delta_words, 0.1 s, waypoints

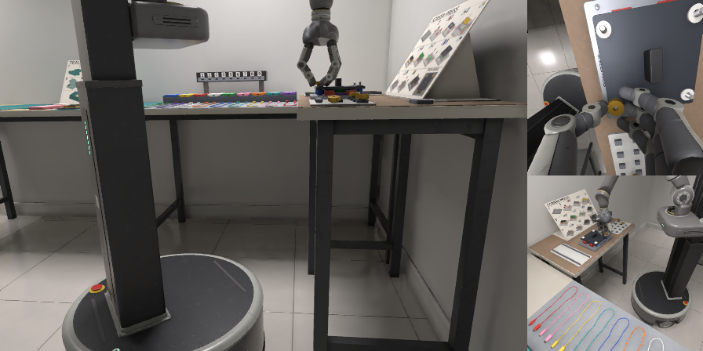R 181 -4 1181, 0 100 0, 96 0 -30, 24, tips 0 -23 176, 30 15 176, 0 24 178, -30 15 176. Base. Camera 909, -1 26 97, 100 2 0

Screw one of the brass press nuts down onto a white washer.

R right 3 away 1 cw 40 tipright 1 close 14t500511496i500499500m500492498r500500500 B500500500
